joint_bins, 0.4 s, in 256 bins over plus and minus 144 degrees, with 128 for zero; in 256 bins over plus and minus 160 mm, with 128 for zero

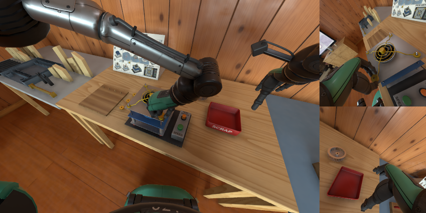R joints 81 81 -61 132 -120 96 -100, 441 -323 220, 0 0 -100, 82 -57 0, 96, tips 15 -12 123, 21 106 124, 4 106 125, -13 107 122, -28 104 102. L joints 127 7 -112 108 103 -101 164, 383 19 168, 1 0 -100, -31 -95 0, 18, tips 14 -30 124, 25 -62 125, 6 -63 125, -11 -43 56, -22 -42 51. Torso joints 238. Base. Head 4 41. Camera 140 6 487, 66 5 -75, 7 -100 -1

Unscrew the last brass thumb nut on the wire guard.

128 128 128 128 128 128 128 255 128 128 128 128 128 128 128 128 128 128 128 128 128 128 128 128 128 128 128 128 128 128 44 125 141 132 129 121 130 128 122 130 128 128 128 128 128 128 128 128 128 128 128 128
